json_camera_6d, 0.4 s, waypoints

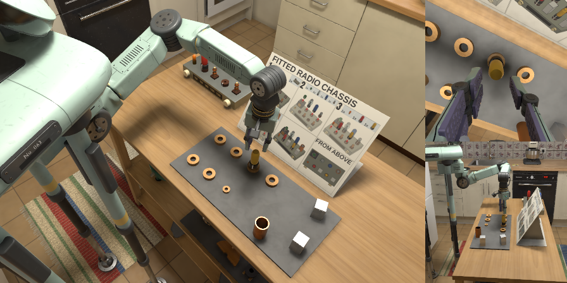R 138 8 989, 0 63 78, 93 29 -23, 39. Base. Camera 908, 0 -63 -77
{"arm": {"position": [0.138, 0.008, 0.989], "rotation": [0.369, -0.723, 0.585, 0.930, 0.286, -0.232], "gripper": 0.039}, "base": [0.000, 0.000, 0.000]}

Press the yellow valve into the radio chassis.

{"arm": {"position": [0.137, 0.013, 0.997], "rotation": [0.369, -0.722, 0.585, 0.929, 0.285, -0.234], "gripper": 0.039}, "base": [0.000, 0.000, 0.000]}
